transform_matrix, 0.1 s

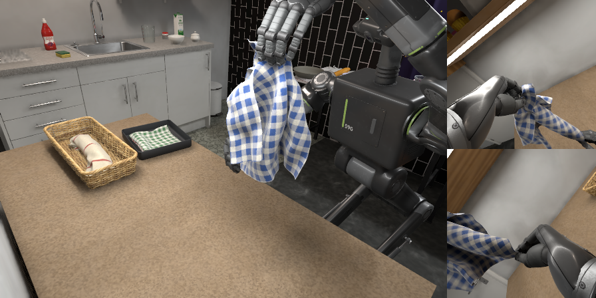R 606 48 234, 46 89 7, 88 -46 7, 0, tips 14 39 125, 21 50 125, 4 47 126, -13 47 122, -28 49 110. L 609 131 494, 30 -1 -95, -91 -32 -28, 0, tips 17 -52 122, 21 -69 125, 4 -62 125, -12 -62 121, -28 -64 110. Base. Camera 937 552 603, -42 -76 -50, -88 47 4
right matrix: -0.092 0.883 0.460 0.606 -0.035 -0.464 0.885 0.048 0.995 0.066 0.073 0.234; gripper: 0.000; thumb: 0.014 0.039 0.125; index: 0.021 0.050 0.125; middle: 0.004 0.047 0.126; ring: -0.013 0.047 0.122; little: -0.028 0.049 0.110
left matrix: 0.298 -0.907 0.296 0.609 -0.949 -0.316 -0.015 0.131 0.107 -0.277 -0.955 0.494; gripper: 0.000; thumb: 0.017 -0.052 0.122; index: 0.021 -0.069 0.125; middle: 0.004 -0.062 0.125; ring: -0.012 -0.062 0.121; little: -0.028 -0.064 0.110
base: 0.000 0.000 0.000

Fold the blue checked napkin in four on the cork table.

right matrix: -0.059 0.878 0.475 0.605 0.081 -0.470 0.879 0.042 0.995 0.090 -0.044 0.248; thumb: 0.017 0.057 0.119; index: 0.020 0.039 0.122; middle: 0.005 0.043 0.123
left matrix: 0.283 -0.914 0.290 0.607 -0.953 -0.301 -0.019 0.153 0.105 -0.271 -0.957 0.493; thumb: 0.016 -0.060 0.119; index: 0.021 -0.066 0.124; middle: 0.004 -0.058 0.124; ring: -0.012 -0.062 0.122; little: -0.028 -0.064 0.109
